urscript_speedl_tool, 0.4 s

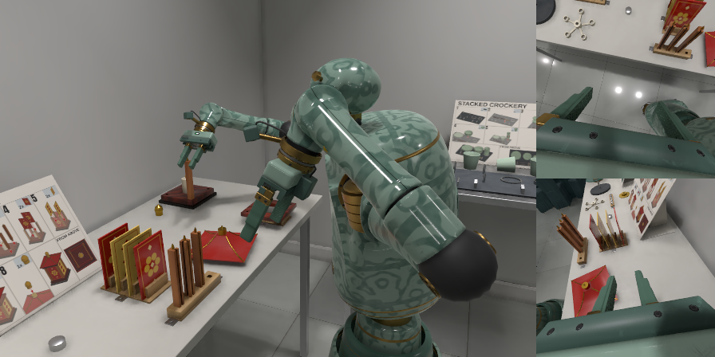R -271 417 1331, -35 61 -71, -90 -1 44, 33. L -15 321 675, -43 90 4, 40 15 90, 110. Base. Camera 649, -1 33 94, 100 2 0

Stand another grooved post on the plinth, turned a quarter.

speedl(in_tool([0.054, -0.091, 0.085, 0.00, 0.00, 0.00]), a=5) # right
rq_move(178) # right
speedl(in_tool([0.000, 0.000, 0.000, 0.00, 0.00, 0.00]), a=5) # left
rq_move(0) # left
set_base([0.000, 0.000, 0.000])
